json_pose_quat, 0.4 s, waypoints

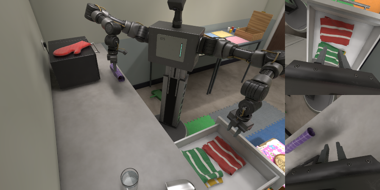R 359 -330 1113, 0 0 -100, 82 57 0, 24. L 467 515 1012, -4 -5 -100, 58 81 -7, 35. Camera 1218 366 1739, -69 -37 -63, -48 88 0
{"right": {"position": [0.359, -0.330, 1.113], "rotation": [0.000, 0.462, 0.887, 0.000], "gripper": 0.024}, "left": {"position": [0.467, 0.515, 1.012], "rotation": [0.012, -0.306, -0.951, 0.032], "gripper": 0.035}}

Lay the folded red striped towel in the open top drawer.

{"right": {"position": [0.359, -0.330, 1.114], "rotation": [0.000, 0.461, 0.887, -0.001], "gripper": 0.064}, "left": {"position": [0.467, 0.513, 1.015], "rotation": [0.012, -0.310, -0.950, 0.034], "gripper": 0.075}}
